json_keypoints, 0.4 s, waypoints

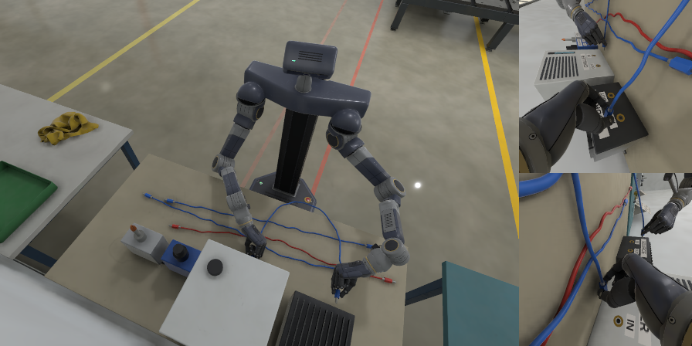R 636 36 17, 74 6 -67, -7 100 0, 2, tips 15 34 124, 16 60 125, 6 43 71, -10 40 63, -21 39 57. L 657 364 104, 74 0 -67, -1 100 0, 3, tips 16 -34 125, 16 -60 127, 6 -45 62, -10 -43 56, -22 -42 51. Base. Camera 945 148 1058, -55 -19 -81, -37 93 4
{"right": {"points": [547.6, 29.6, 97.3, 637.0, 25.2, 16.7, 635.4, 47.6, 16.8], "thumb": [14.8, 34.1, 123.7], "index": [15.7, 59.5, 125.0], "middle": [6.5, 43.5, 71.4], "ring": [-9.7, 40.1, 63.2], "little": [-20.8, 38.9, 57.0]}, "left": {"points": [568.0, 363.5, 184.2, 657.2, 375.6, 104.0, 657.4, 352.1, 104.0], "thumb": [15.6, -34.0, 124.5], "index": [16.4, -59.9, 126.5], "middle": [6.5, -45.2, 62.0], "ring": [-10.0, -43.0, 55.8], "little": [-21.8, -41.7, 50.6]}, "base": [0.0, 0.0, 0.000]}

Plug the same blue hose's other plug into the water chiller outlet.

{"right": {"points": [542.4, 30.8, 156.0, 630.2, 27.4, 73.6, 628.7, 47.3, 73.7], "thumb": [15.8, 46.1, 120.3], "index": [17.5, 48.4, 121.4], "middle": [6.5, 43.6, 67.4], "ring": [-9.6, 40.1, 59.1], "little": [-19.8, 38.9, 54.0]}, "left": {"points": [567.8, 363.5, 184.4, 657.1, 373.9, 104.2, 657.2, 353.9, 104.3], "thumb": [16.2, -50.0, 119.4], "index": [18.5, -43.9, 121.1], "ring": [-10.4, -42.6, 55.8], "little": [-21.3, -41.3, 50.9]}, "base": [0.1, 0.0, 0.000]}
